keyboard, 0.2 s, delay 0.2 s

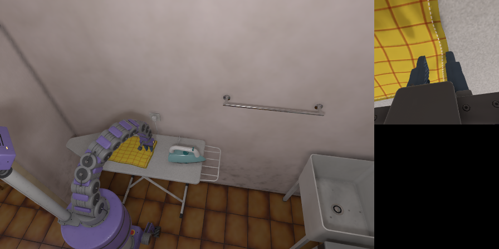R -336 1475 957, 0 100 0, 97 0 -25, 28. Base. Camera 2419, -3 78 63, 100 3 0

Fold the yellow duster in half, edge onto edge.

> f15
